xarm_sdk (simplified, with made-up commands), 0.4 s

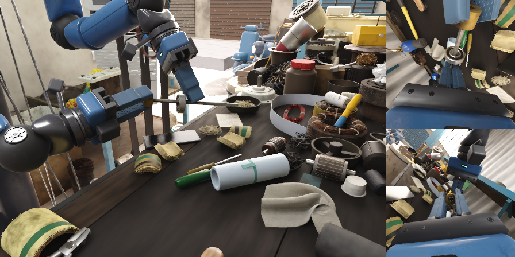R 464 103 187, 30 94 15, 44 -27 86, 25. L 536 181 182, 56 -6 -82, -66 56 -50, 6. Camera 824 -274 362, -49 76 -43, 84 54 -1
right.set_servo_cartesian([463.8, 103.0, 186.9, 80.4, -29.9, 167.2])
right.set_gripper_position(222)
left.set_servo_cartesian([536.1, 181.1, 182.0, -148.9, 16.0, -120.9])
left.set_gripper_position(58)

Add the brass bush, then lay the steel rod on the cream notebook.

right.set_servo_cartesian([466.4, 104.8, 186.9, 80.3, -29.8, 167.2])
right.set_gripper_position(0)
left.set_servo_cartesian([535.9, 180.9, 182.5, -148.9, 16.0, -120.9])
left.set_gripper_position(0)
